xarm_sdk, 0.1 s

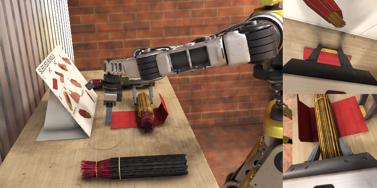R 520 -51 32, -30 55 -78, 88 48 0, 57. L 597 111 13, 14 8 -99, 48 -88 0, 55. Base. Camera -47 1108 544, 42 -84 -35, -90 -43 -5
right.set_servo_cartesian([519.9, -51.2, 31.5, 179.9, -38.7, 118.9])
right.set_gripper_position(441)
left.set_servo_cartesian([597.2, 111.2, 13.4, -180.0, -9.0, 28.7])
left.set_gripper_position(422)
base.move(0.0, 0.0, 0.0)

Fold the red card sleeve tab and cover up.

right.set_servo_cartesian([519.2, -51.3, 26.2, 180.1, -38.6, 118.9])
right.set_gripper_position(231)
left.set_servo_cartesian([593.6, 108.6, 37.0, -179.9, -16.9, 28.7])
left.set_gripper_position(237)
base.move(0.1, 0.1, 0.0)
